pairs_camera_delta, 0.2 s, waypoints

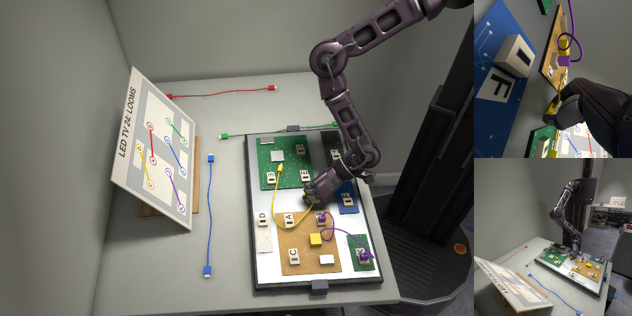R 199 102 1167, -53 22 82, -52 68 -52, 6, tips 12 26 104, 13 52 105, 5 37 55, -8 36 49, -18 34 45. Base. Camera 1040, -6 -62 -78

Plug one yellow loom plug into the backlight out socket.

position x=+2 y=+2 z=+1 rotation rx=+0.0 ry=+0.1 rz=+0.0 grip=-6 thumb thumb_x=+1 thumb_y=+8 thumb_z=-2 index index_x=+1 index_y=-8 index_z=-2 middle middle_x=+0 middle_y=+0 middle_z=+0 ring ring_x=+0 ring_y=+0 ring_z=+0 little little_x=+0 little_y=+0 little_z=+0 | base forward=+0 left=+0 turn_left=+0.0
